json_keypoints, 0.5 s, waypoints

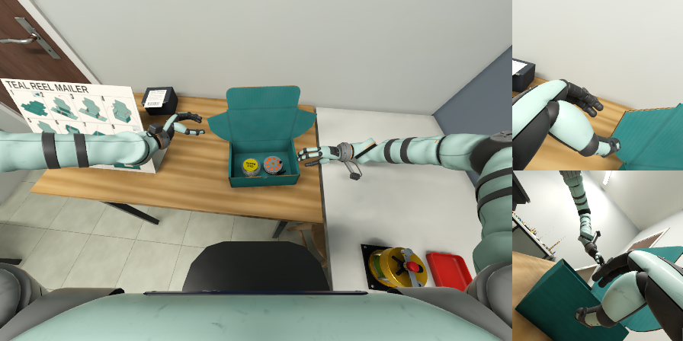R 447 -167 82, 1 77 -64, -3 64 77, 43, tips 13 12 104, 18 67 105, 4 67 105. L 525 181 177, 29 -86 -42, -95 -32 0, 44, tips 13 -11 104, 17 -67 106, 3 -68 105. Base. Head 0 53. Camera 125 0 580, 50 0 -87, 0 -100 0
{"right": {"points": [445.3, -259.2, 158.8, 447.8, -187.4, 57.7, 445.7, -146.9, 106.0], "thumb": [12.8, 11.6, 104.2], "index": [17.6, 67.1, 105.1], "middle": [3.5, 67.5, 105.0]}, "left": {"points": [490.4, 283.7, 227.6, 494.9, 170.5, 176.9, 555.2, 190.7, 177.0], "thumb": [12.5, -11.3, 104.4], "index": [17.4, -67.4, 105.5], "middle": [3.0, -67.8, 105.4]}, "base": [0.0, 0.0, 0.000], "head": [-0.002, 0.932]}

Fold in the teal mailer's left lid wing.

{"right": {"points": [445.2, -257.1, 156.9, 447.8, -185.4, 55.6, 445.7, -144.9, 104.0], "thumb": [12.9, 11.3, 104.0], "index": [17.6, 67.3, 105.1], "middle": [3.5, 66.8, 104.8]}, "left": {"points": [489.6, 279.9, 224.8, 495.0, 166.5, 174.6, 555.1, 186.8, 175.3], "thumb": [12.7, -11.4, 104.5], "index": [17.5, -67.6, 104.9], "middle": [2.9, -67.9, 105.4]}, "base": [0.1, -0.3, 0.000]}
